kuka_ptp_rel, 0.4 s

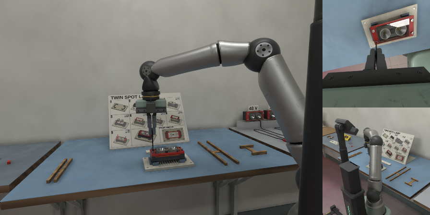R joints -27 20 36 84 -12 79 -108, 341 411 142, 0 0 -100, -15 -99 0, 4. Torso joints 279. Base. Camera -338 483 318, 98 -16 -13, -16 -99 -3

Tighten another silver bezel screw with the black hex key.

PTP_REL {A1 -2.01, A2 -0.43, A3 -2.91, A4 0.32, A5 1.05, A6 -0.58, A7 15.14}
GRIP(0.0)
